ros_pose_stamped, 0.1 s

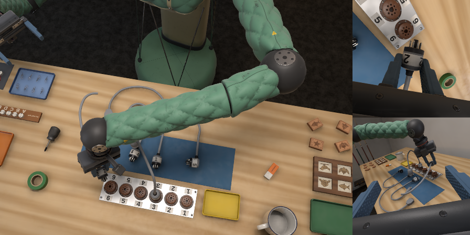R 692 -206 1083, 34 94 -7, 94 -34 0, 110. L 914 130 918, 27 -8 -96, 78 -56 27, 30. Camera 1019 431 1863, -35 -15 -93, -38 92 0
right_pose: {position: {x: 0.6923, y: -0.2057, z: 1.0826}, orientation: {x: -0.599, y: -0.420, z: -0.559, w: 0.390}}
right_gripper: {position: 0.1100}
left_pose: {position: {x: 0.9143, y: 0.1295, z: 0.9178}, orientation: {x: 0.877, y: 0.459, z: 0.102, w: 0.099}}
left_gripper: {position: 0.0303}

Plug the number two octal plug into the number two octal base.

right_pose: {position: {x: 0.6924, y: -0.2054, z: 1.0826}, orientation: {x: -0.599, y: -0.421, z: -0.559, w: 0.390}}
left_pose: {position: {x: 0.9338, y: 0.1609, z: 0.9230}, orientation: {x: 0.844, y: 0.512, z: 0.062, w: 0.150}}
left_gripper: {position: 0.0000}
